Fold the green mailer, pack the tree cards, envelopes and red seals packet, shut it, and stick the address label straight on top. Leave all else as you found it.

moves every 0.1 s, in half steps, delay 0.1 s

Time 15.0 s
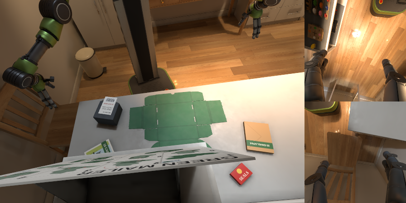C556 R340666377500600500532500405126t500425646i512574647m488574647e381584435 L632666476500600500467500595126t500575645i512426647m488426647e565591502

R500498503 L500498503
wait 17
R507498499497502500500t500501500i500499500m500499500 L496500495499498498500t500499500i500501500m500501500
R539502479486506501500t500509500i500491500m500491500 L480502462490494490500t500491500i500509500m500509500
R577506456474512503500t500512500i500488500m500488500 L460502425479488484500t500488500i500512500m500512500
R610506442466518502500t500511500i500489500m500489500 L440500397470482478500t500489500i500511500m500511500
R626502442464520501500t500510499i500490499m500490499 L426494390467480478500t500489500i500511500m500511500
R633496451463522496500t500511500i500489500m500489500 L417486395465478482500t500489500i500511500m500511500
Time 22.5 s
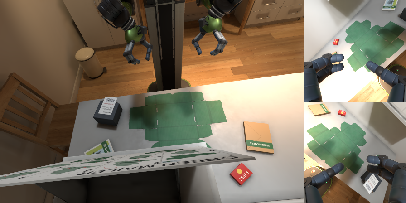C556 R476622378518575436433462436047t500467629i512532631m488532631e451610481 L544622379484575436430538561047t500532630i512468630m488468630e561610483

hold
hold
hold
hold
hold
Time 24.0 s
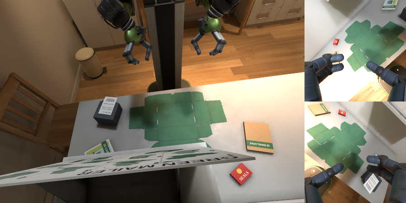C556 R476624378519575436433462436047t500467629i512532631m488532631e451613480 L543624380484575435430538561047t500532630i512468630m488468630e561613483

R500562503e499550506 L500562503e499550506
R500560503e499552506 L500560503e499552506
R500556503e500552503 L500556503e500552503
R500550503e500552500 L500550503e500552500
R500552503e500552500 L500552503e500552500
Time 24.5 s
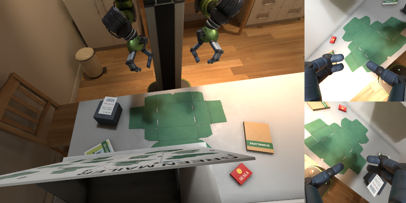C556 R476636378519575436433462436047t500467629i512532631m488532631e451624481 L543636380484575435430538561047t500532630i512468630m488468630e561624484

R500550503e500554500 L500550503e500554500
R500550503e499554498 L501550502e500554497
R500550503e499554498 L501550502e500554497
R500552500e500554500 L500552500e500554500
R500552500e500554500 L498552501e500554500
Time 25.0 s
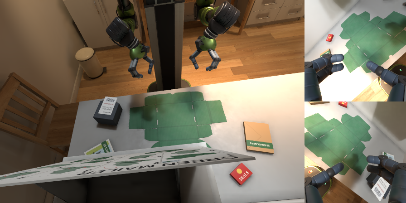C556 R476647378519575436433462436047t500467629i512532631m488532631e451635481 L543647380484575435430538561047t500532630i512468630m488468630e561635484

R501554502e500554500 L500554503e500554500
R500554503e500554500 L500554503e500554500
R500552503e500554500 L500552503e500554500
R500550503e500554500 L500550503e500554500
R500548503e500554497 L500548503e500554497
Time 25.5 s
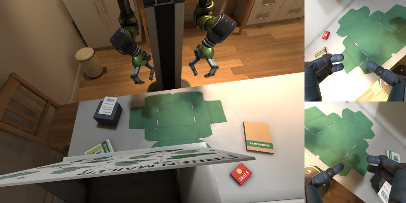C556 R476659378519575436433462436047t500467629i512532631m488532631e451647481 L543659380484575435430538561047t500532630i512468630m488468630e561647484

R500542503e501556494 L501542502e501556494
R500530503e501546494 L501530502e499546493
R500516500 L501516502
hold
hold
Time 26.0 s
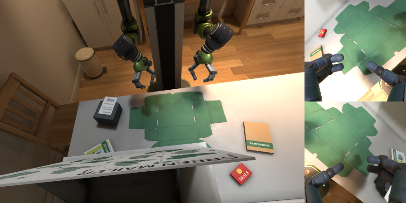C556 R476665378519575436433462436047t500467629i512532631m488532631e451655480 L543665380484575435430538561047t500532630i512468630m488468630e561655483

hold
hold
R503512503509510495500 L492512491508488504500t500498500i500501500m500501500
R506522501518518491500 L487522477515478506500t500495498i500503499m500503499
R507530499526526487500 L481532467522470508500t500498499i500501500m500501500
R509532498529528485500 L480532462525468508500t500501500i500501500m500501500
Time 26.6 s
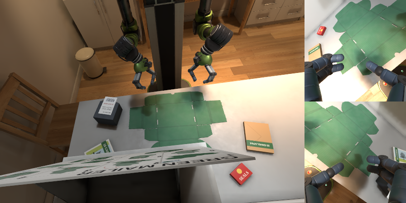C556 R476668378517578440428468438047t500467629i512532631m488532631e451655479 L542668378487578438425533557043t500529629i512470630m488470630e562655479

R509534498529530485500 L481534464525466508500t500502501
R508534501529528485500 L481532464523466510500
R507532499529528485500 L481534467523466510500
R507532499529528485500 L482532465523466510500
R507532499529530485500 L482534465525466508500
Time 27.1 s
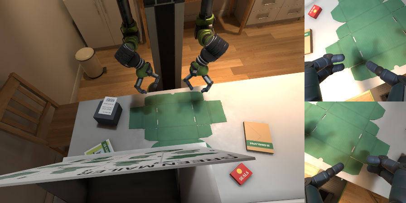C556 R478675378515588454414488450047t500467629i512532631m488532631e451655475 L538675370496587451411519542044t500531629i512470630m488470630e562656469

R507534499527530486500 L481534464525466508500
R507534499527528486500 L481534464523466510500
R509534498529528485500 L481534464523466510500
R507532499529528485500 L483532463523466510500
R507532499529530485500 L483532463523466510500
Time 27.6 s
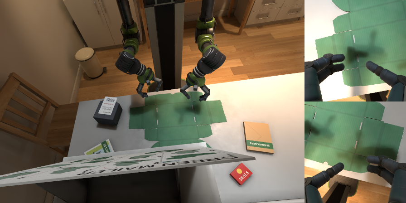C556 R479683378517594470405507469047t500467629i512532631m488532631e451655471 L535683362500594467402507521044t500531629i512470630m488470630e560655458

R507532499527528486500 L484534464523466510500
R507532499527528486500 L484532467522468508500
R504522499 L490522478515476506500
R503512500511510494500 L494510489
hold
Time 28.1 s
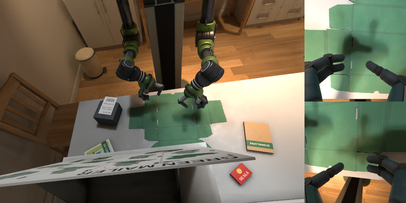C556 R481689377521596484403520489047t500467629i512532631m488532631e451656469 L532690356500598482400500499044t500531629i512470630m488470630e559653449

hold
hold
hold
hold
L500500500
R498500501 L502500499
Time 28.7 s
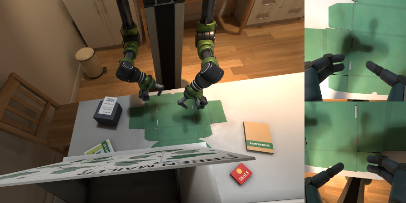C556 R481689377522596485403521490047t500467629i512532631m488532631e451656469 L531690355500598482400500498044t500531629i512470630m488470630e559653449

hold
L500498500
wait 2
L498526504
L498554504
L498572507
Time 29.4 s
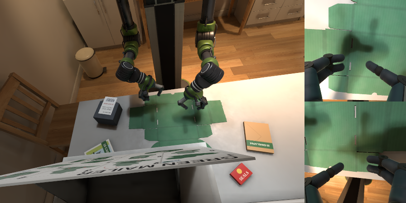C556 R481689377522596485403520490047t500467629i512532631m488532631e451656469 L531692355500598482400500498044t500531629i512470630m488470630e559654450

L497568505
L498554504
L498542504
L500524503
Lm500500502
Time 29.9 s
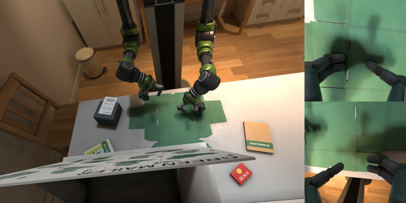C556 R481689378522596485403520490047t500467629i512532631m488532631e451655469 L531703355500598482400500498043t500530628i512470630m488470629e559654451

L503520503502500499500
R500500497 Lt500501502
Lm500499503
Lt500499501i500502500m500501502
R500504500503500500500 L507518505t500496499i500504499m500502501
R503512500506500501500 L515514506t500495499i500504499m500503501
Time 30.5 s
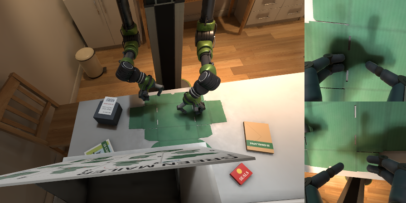C556 R481689378522596485403520490047t500467629i512532631m488532631e451656469 L531703355500598482400500499043t500530628i512471630m488469628e559654451

R504522502511500501500 L525512505502498499500
R505526503514500501500 L533510506502496499500t500497501
R504528505517500502500 L541508506500494500500t500500502i500499501m500499503
R505528506516500500500 L546508506499494498500t500502502m500497503
R505524506513500500500 L548510505499494498500i500498501
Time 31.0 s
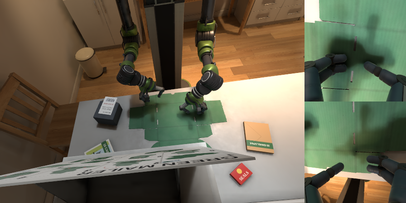C556 R481694378521598494402521492047t500467629i512532631m488532631e451656465 L535703356500598483400499497036t500527627i512473630m488475628e560654452

L549510504500494497500m500496502
L542510504t500501501i500498500
R500500500501500502500 Lt500501502m500495503
R500500500
Lt500497501i500502500m500497502
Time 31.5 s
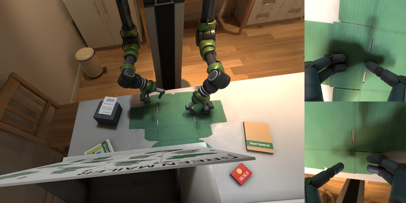C556 R481697379521598498402521493047t500467629i512532631m488532631e451656464 L542703356500598482400499494042t500531628i512471630m488474628e561654453

L508512504t500496501
Lm500498502
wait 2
R504500502
R506500501
hold
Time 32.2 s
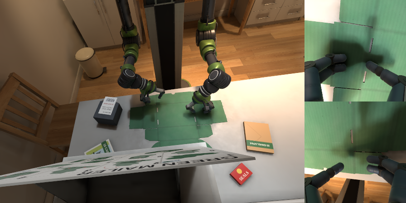C556 R481697379521598498402521493047t500467629i512532631m488532631e451656464 L543703356500598482400499494041t500531629i512473630m488474629e561654453

hold
hold
R489496465500504500500 L507504505
R478492428502506499500 L509494505
R470490396503508500500 L512486506500502497500t500497500m500498501
R468492387503508500500 L515480506499506498500t500501500i500497500m500497501
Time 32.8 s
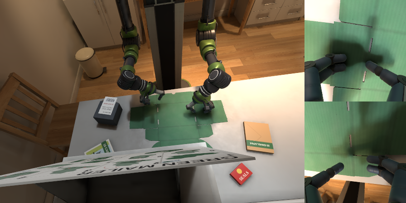C556 R480697372521598498402521495047t500467629i512532631m488532631e451655455 L543702356501598483400500494039t500529629i512473630m488473630e562654453

R471496382
R474500379501504502500 L505488506
R483502396
R490502434
hold
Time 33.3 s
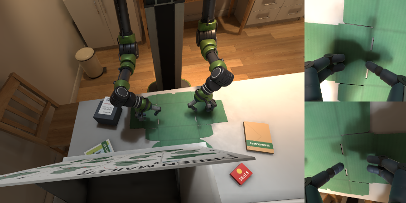C556 R474696347521598500402521498047t500467629i512532631m488532631e450649433 L545700357501598482400500496043t500531629i512470630m488470631e562654454

hold
hold
R497498474500500500500 L501496504
R492500442 L501496504
R488506412
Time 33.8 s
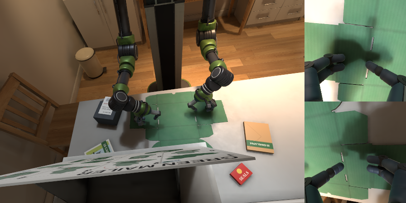C556 R474697343520598500402520499047t500467629i512532631m488532631e449647428 L545699357501598482400500496043t500531629i512470630m488470631e562654454

R489512406502500499500
R493522428
R499528457
R501524486
hold
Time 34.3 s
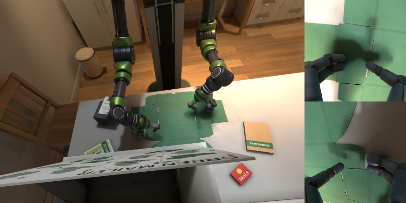C556 R472701328521598501402521499047t500467629i512532631m488532631e448639413 L545699357501598482400500496043t500531629i512470630m488470631e562654454

hold
hold
hold
hold
hold
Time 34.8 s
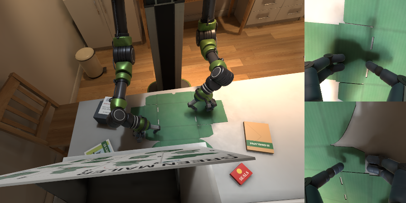C556 R473702328521598500402521499047t500467629i512532630m488532630e448639413 L545699357501598482400500496043t500531629i512470630m488470631e562654454

R500498503
R498498504
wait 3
R508498504
R518498503
R528498503
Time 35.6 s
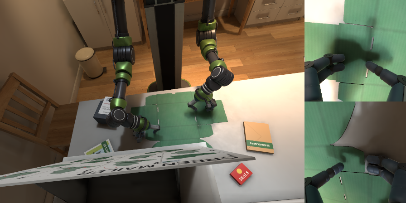C556 R473702328521598500402521499047t500467629i512532630m488532630e449639414 L545699357501598482400500496043t500531629i512470630m488470631e562654454

R534498504
R537500504
R537500504
R538500503
R538500503
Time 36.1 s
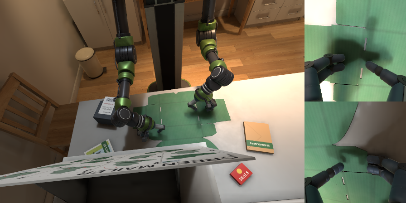C556 R480702328521598500402521499048t500467629i512532630m488532630e451639414 L545699357501598482400500496043t500531629i512470630m488470631e562654454

R538498503
R535498502
R525498503
hold
hold
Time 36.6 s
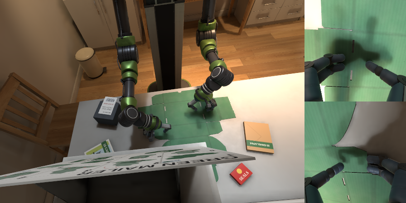C556 R487702328521598501402521499048t500467629i512532630m488532630e454639414 L545699357501598482400500496043t500531629i512470630m488470631e562654454

hold
hold
R500498503500494500500m500499501 L496506511501498502500
R497498503500490500500 L492514519501496502500
L491524520500496500500
L496526514
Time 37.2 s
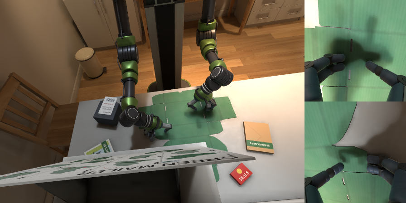C556 R487702329521598501402521495047t500467629i512532630m488531631e454639413 L544701359500599483400500495043t500531629i512470630m488470631e562655456

R505498503 L498520507
R510496502 L499512506
R511490501m500500499
R508480501 Lt500501501m500500502
R510466502
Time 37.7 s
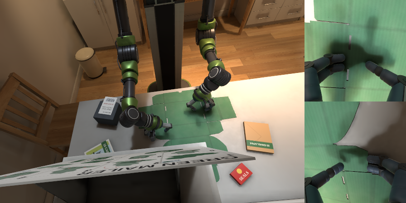C556 R488701329521598501402521494049t500467629i512533631m488533631e454638413 L544703359501598482400500494043t500530628i512470630m488470629e562655457

R513456503i500498500
R518452503m500497499 Lt500502502m500500503
R524454504i500497500
R529456505m500496499
R534460504i500496500 Lm500500503
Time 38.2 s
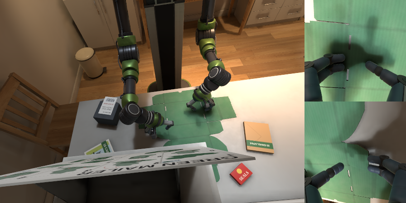C556 R490692329521598501402521494049t500467629i512534631m488534631e455639414 L544702359501598482400500494043t500530629i512470630m488470630e562655457

R539464504i500496499m500495499
R544470503i500496499 Lt500503502m500500503
R548476505
R552482504 Lm500499504
R556492506
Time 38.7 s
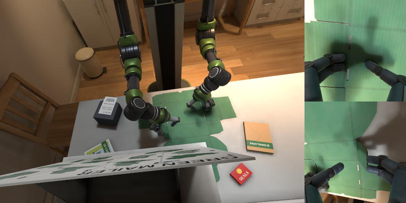C556 R498685329520598501402521494046t500467629i512530630m488530630e459639413 L544702359501598482400500494043t500531629i512470630m488470630e562655457

R561506505i500499501
R561522505i500500501m500500501
R558536505m500502501
R555548504500500500500i500504502m500504502 Lm500498503
R551556505i500506503m500506503
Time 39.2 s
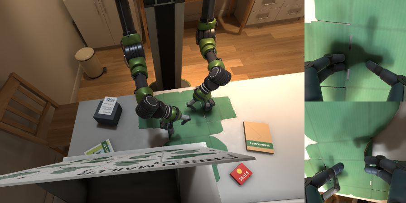C556 R511688330520598501402520494043t500467629i512528629m488528629e464637413 L544702359501598482400500494043t500531630i512470630m488471630e562655456

R547554503m500504502 Lm500497503
R539552504m500502500
R525538503i500501500m500501500 Lt500503501
R511514501 Lm500497503
R487476500
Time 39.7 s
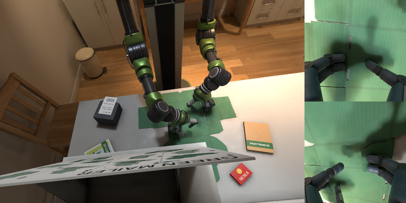C556 R519698331520598502402520494048t500467629i512532631m488532631e467636411 L544702359501598482400500494043t500531630i512470630m488471630e562655457

R463444499 Lm500496503
R442426498
R431426497m500499500
R421434497
R421444497
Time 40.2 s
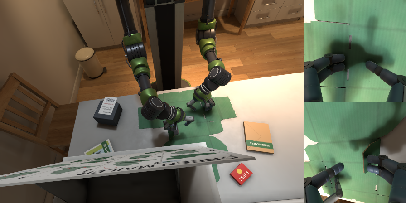C556 R510687330521598501402521494048t500467629i512532631m488532631e462638413 L544702359501598482400500494043t500531630i512470630m488470630e562655457

R441462497
R469480500
Lt500503500m500496503
R498498501 Lm500496504
hold
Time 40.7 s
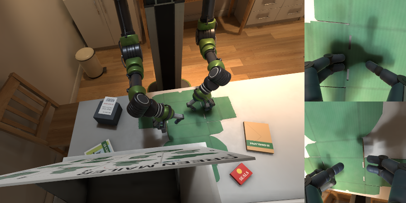C556 R501681330521598501402521494048t500467629i512532631m488532631e459638413 L544702359501598482400500494044t500531629i512470630m488470630e562655457

Lm500495504
Lt500502501
R497498505
R476500530494500499500 Lt500501501
R449504562492500499500
R432508588489500499500
